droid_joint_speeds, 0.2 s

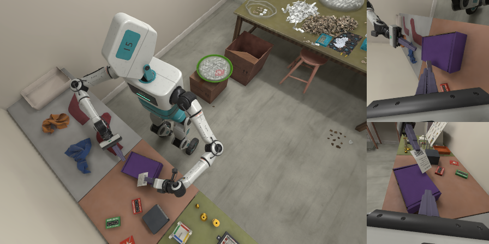R joints 80 41 -102 107 -107 23 5, 495 15 129, 31 72 -62, 92 -40 0, 0. L joints 30 55 -22 88 -71 75 -146, 507 242 170, 21 -80 -56, -31 49 -82, 0. Torso joints 376. Base. Camera 473 574 1280, -32 -29 -90, -55 83 -7

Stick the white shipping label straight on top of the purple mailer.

[0.00, 0.00, 0.00, 0.00, 0.00, 0.00, 0.00, 1.00, 0.31, -0.29, -0.27, -0.01, -0.04, 0.38, -0.15, 1.00, 0.000, 0.000, 0.000, 0.00]
